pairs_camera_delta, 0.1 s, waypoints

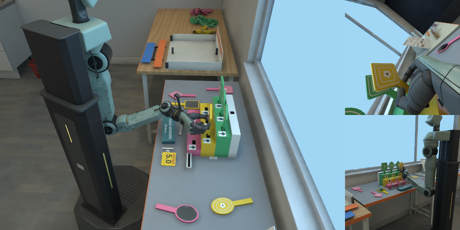R 187 39 1249, 99 4 -10, -10 63 -77, 8, tips 22 37 128, 24 73 130, 8 54 76, -13 52 67. Base. Camera 994, -1 -78 -63

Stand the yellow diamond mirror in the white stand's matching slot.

position x=+0 y=+12 z=+9 rotation rx=+0.1 ry=-0.2 rz=+0.8 grip=-8 thumb thumb_x=+1 thumb_y=+10 thumb_z=-4 index index_x=+2 index_y=-11 index_z=-5 middle middle_x=+0 middle_y=-1 middle_z=+0 ring ring_x=+0 ring_y=+0 ring_z=+0 | base forward=+0 left=+0 turn_left=+0.0
